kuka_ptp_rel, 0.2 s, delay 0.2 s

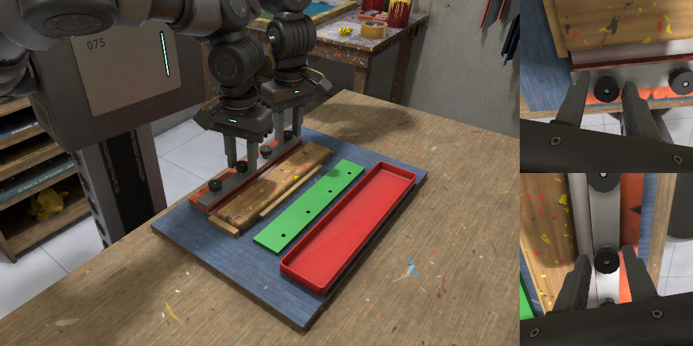R joints 120 -9 -104 103 -65 24 94, 404 60 63, 0 0 -100, -94 -34 0, 34. L joints 125 31 -113 137 -66 18 3, 383 208 62, -1 0 -100, -19 -98 0, 35. Torso joints 557. Camera 904 -339 507, -60 54 -59, 67 74 -2

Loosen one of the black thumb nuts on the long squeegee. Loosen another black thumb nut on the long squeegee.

R: PTP_REL {A1 -1.10, A2 0.35, A3 1.38, A4 -0.01, A5 -1.83, A6 -0.72, A7 18.15}
R: GRIP(0.0)
L: PTP_REL {A1 0.08, A2 0.34, A3 0.06, A4 0.19, A5 0.19, A6 -0.11, A7 -19.08}
L: GRIP(0.0)
